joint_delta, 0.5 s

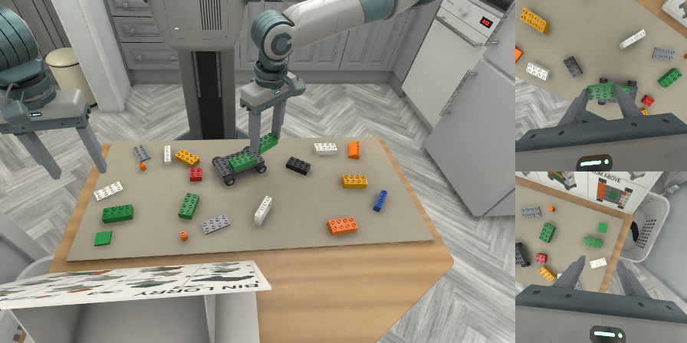R joints 104 37 -103 93 -79 84 46, 650 -221 158, 1 0 -100, 15 -99 0, 76. L joints 107 39 -109 116 -82 77 112, 534 178 123, 0 1 -100, 61 -79 -1, 62. Torso joints 568. Base. Camera 1064 92 594, -67 9 -74, 8 100 5

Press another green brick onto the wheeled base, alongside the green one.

L455408497521453458495490 B500500500
